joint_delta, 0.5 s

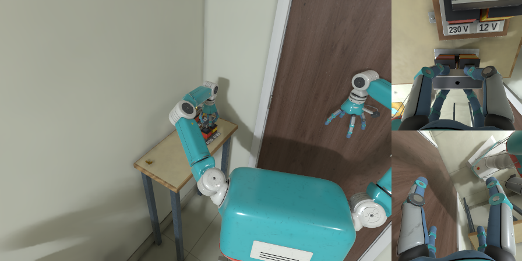R joints 152 65 -117 87 139 -98 -49, 416 -245 307, 0 0 -100, 0 100 0, 126, tips 0 -73 123, 72 0 123, 0 72 123, -72 0 123. L joints 118 64 -115 69 -56 82 37, 566 375 114, 1 -1 -100, 95 32 1, 39, tips 0 26 122, 26 0 123, 0 -26 122, -25 0 122. Torso joints 317. Base. Camera -582 185 986, 76 18 -63, 22 -97 0

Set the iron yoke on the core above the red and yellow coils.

R502502500502500500501500 L477506498528488464512485t500478489i468497482m501531482r531497482 B500500500
